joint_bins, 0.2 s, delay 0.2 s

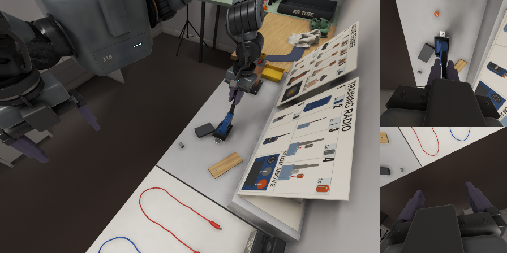R joints -17 140 37 112 -78 47 142, 410 -307 385, 0 0 -100, 0 -100 0, 94. L joints 125 31 -125 103 -68 25 -108, 497 197 210, 0 0 -100, 100 8 0, 16. Torso joints 501. Base. Camera 717 -269 673, -43 43 -80, 71 71 0

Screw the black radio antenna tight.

128 128 128 128 128 128 128 255 125 129 133 127 123 126 218 44 127 128 128 128
